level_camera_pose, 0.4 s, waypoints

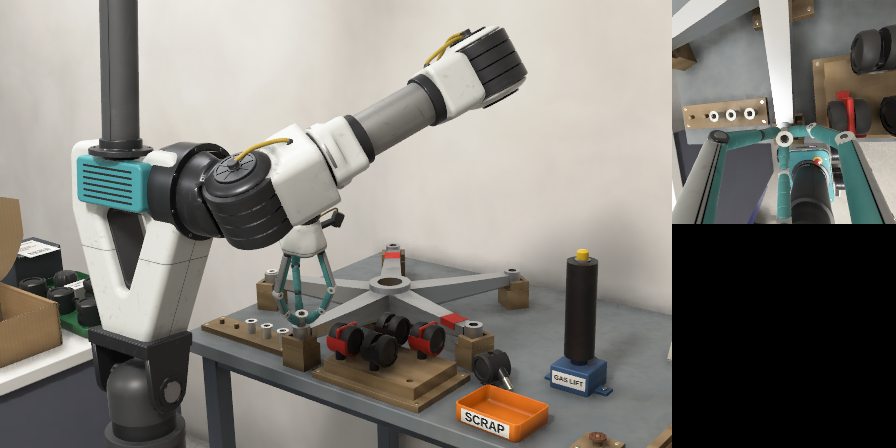R -85 633 1609, -7 97 24, 22 25 -94, 10, tips 0 -12 199, 11 6 199, -9 5 199. Base. Camera 727, -1 28 96, 100 4 0
R479658652493597524522525406010t500500500i500500500m500500500 B500500500

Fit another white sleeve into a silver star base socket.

R479659652496599510522511403000t500510496i487492494m514492494
